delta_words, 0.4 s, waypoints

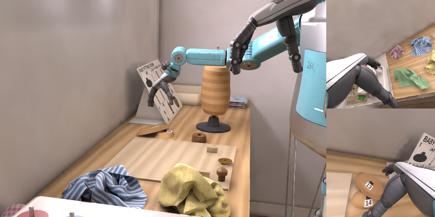R -2 373 1605, 3 96 -28, -65 23 72, 96, tips 16 -21 118, 21 115 119, 4 116 120. L 188 86 693, 0 100 0, 99 0 13, 96, tips 15 12 123, 21 -106 124, 4 -106 125. Base. Camera 1289, 1 24 97, 100 -2 0

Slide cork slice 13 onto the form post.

R left 26 down 32 away 13 tipaway 5 cw 5 tipleft 2t500500500i500501500 L right 0 tipaway 0 B500500500
